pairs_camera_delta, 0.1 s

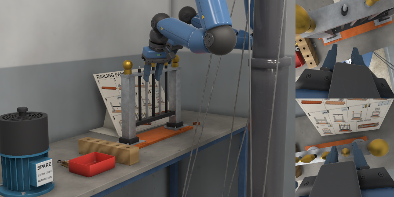R 77 -164 1914, -39 81 44, 59 -14 79, 38. L 16 -83 1702, -15 86 49, 91 -8 42, 38. Base. Camera 483, -1 -99 -17

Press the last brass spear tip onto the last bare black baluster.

R: position x=+1 y=-1 z=-1 | L: position x=+0 y=+0 z=+0 | base forward=+0 left=+0 turn_left=+0.0
